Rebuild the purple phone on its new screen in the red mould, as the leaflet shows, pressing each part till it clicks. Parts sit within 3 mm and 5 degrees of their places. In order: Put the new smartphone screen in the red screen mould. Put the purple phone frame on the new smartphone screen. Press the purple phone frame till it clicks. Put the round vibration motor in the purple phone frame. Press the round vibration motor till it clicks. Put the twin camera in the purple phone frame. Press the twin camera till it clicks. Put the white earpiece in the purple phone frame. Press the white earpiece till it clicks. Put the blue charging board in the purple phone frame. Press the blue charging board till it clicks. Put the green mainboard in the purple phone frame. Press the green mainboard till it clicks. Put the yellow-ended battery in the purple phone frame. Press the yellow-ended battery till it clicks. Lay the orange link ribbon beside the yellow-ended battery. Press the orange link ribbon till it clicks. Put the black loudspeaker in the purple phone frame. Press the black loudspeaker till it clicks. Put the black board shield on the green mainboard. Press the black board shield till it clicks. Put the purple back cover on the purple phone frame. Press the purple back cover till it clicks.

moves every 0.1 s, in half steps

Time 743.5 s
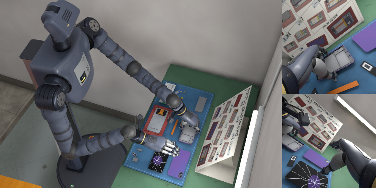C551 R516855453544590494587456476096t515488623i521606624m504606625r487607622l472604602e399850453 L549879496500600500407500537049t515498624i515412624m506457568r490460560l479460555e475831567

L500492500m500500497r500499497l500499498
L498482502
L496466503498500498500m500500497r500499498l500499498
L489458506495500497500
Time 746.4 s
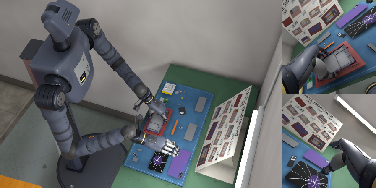C551 R516855453544590494587456476096t515488623i521606624m504606625r487607622l472604602e399850453 L507875513498600501407498536050t515499624i515411624m506456563r490457556l478458551e451846592

Lt500502500i500498502r500501500
Lt500503500i500497501
Li500498501
Lt500501500i500498500
hold
Li500498500
L500494500
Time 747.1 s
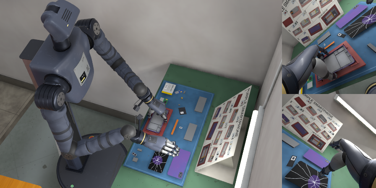C551 R516855453544590494587456476096t515488623i521606624m504606625r487607622l472604602e399850453 L507875513498600501407498536055t515502624i515408625m506456563r490458556l478458551e450846592

L500486500e512496500
L502480500t500499500m500501503r500501502l500501501
L500482502m500500506r500501504l501502505
L500488500m500500506r500501507l500501503
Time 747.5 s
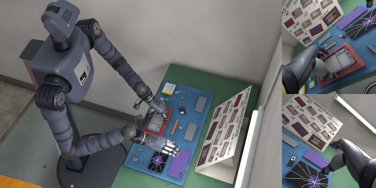C551 R516855453544590494587456476096t515488623i521606624m504606625r487607622l472604602e399850453 L507872513498600501407498536054t515501624i515407625m506456566r490459558l478459553e452845592

Lm500500506l501502505
Lm500500505r500500504l500500503
L500500500t500496500i500504499m500500504r500500504l501501504
Lt501492496i501511488
